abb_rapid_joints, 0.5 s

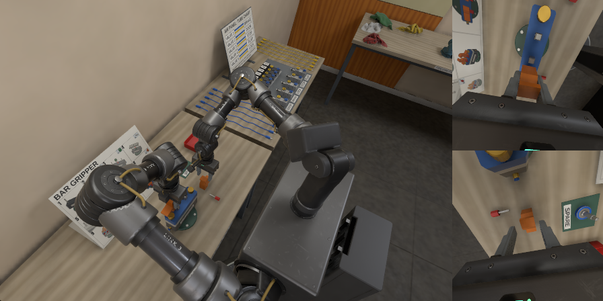R joints 101 25 -122 116 -61 -2 87, 453 -194 896, 1 1 -100, 100 2 1, 48. L joints 115 3 -117 109 -58 16 -73, 451 35 996, 0 0 -100, -100 -4 0, 30. Torso joints 756. Base. Camera 103 384 1886, 27 -59 -76, -86 -50 9
T_ROB_R: MoveAbsJ [101.3,25.0,-121.9,116.2,-61.0,-2.5,86.5], vmax, fine, tool0;
T_ROB_R: g_MoveTo 47.9;
T_ROB_L: MoveAbsJ [114.8,2.7,-116.7,108.7,-58.1,15.7,-73.0], vmax, fine, tool0;
T_ROB_L: g_MoveTo 29.9;
Set_torso [755.8];
Set_base [0.0,0.0,0.0];

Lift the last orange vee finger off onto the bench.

T_ROB_R: MoveAbsJ [106.4,17.4,-113.1,116.4,-66.9,6.0,137.2], vmax, fine, tool0;
T_ROB_R: g_MoveTo 35.9;
T_ROB_L: MoveAbsJ [110.1,16.6,-125.6,111.4,-55.8,7.9,-86.5], vmax, fine, tool0;
T_ROB_L: g_MoveTo 21.6;
